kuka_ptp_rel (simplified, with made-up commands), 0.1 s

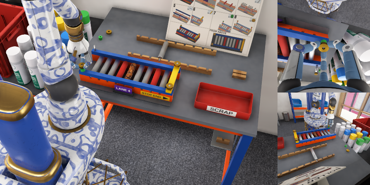R joints -59 10 -42 140 12 34 -70, 327 93 104, 0 0 -100, 22 98 0, 24, tips 0 -19 146, 17 10 146, -18 10 145. Torso joints 538. Base. Camera -529 -518 1077, 61 25 -75, 36 -93 -1

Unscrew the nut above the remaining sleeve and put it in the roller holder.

PTP_REL {A1 2.26, A2 -0.35, A3 2.49, A4 0.08, A5 -1.00, A6 -0.16, A7 -11.09}
GRIP(9.0)
